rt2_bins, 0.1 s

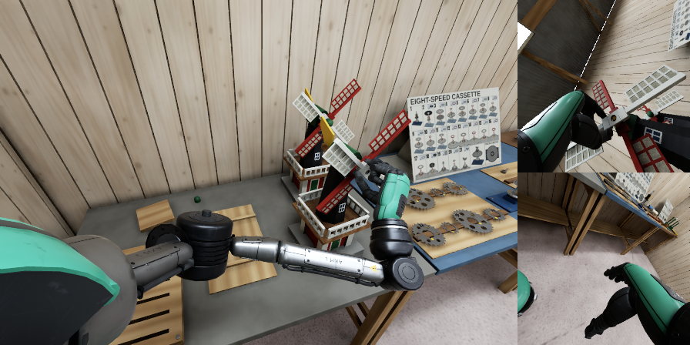R 115 -449 791, 1 1 -100, 100 0 1, 96, tips 15 -12 123, 21 106 124, 4 106 125, -13 107 122, -28 104 102. L 568 40 1177, 65 76 2, -51 45 -73, 9, tips 15 -30 124, 15 -63 126, 6 -45 62, -10 -43 56, -22 -42 51. Base. Head 29 34. Camera 84 42 1466, 72 40 -58, 48 -88 -1

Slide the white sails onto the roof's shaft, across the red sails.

0 128 128 128 128 128 128 0 128 128 128 128 128 128 128 128 128 128 128 128 128 128 128 128 128 128 128 128 128 255 128 128 128 128 128 128 128 128 128 128 128 128 128 128 128 128 128 128 128 128
